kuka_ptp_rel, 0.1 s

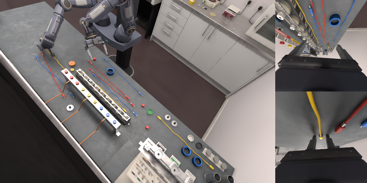R joints -9 81 10 44 -73 89 -52, 638 -197 16, 0 -71 -71, 100 0 0, 32. L joints -19 28 -4 110 -66 75 -46, 443 284 187, 13 70 -71, -98 18 0, 110. Torso joints 521. Base. Camera 905 904 956, -49 -24 -84, -67 72 18

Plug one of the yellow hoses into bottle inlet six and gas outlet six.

R: PTP_REL {A1 -0.02, A2 0.05, A3 -0.01, A4 -0.10, A5 0.01, A6 0.06, A7 -0.04}
R: GRIP(0.2)
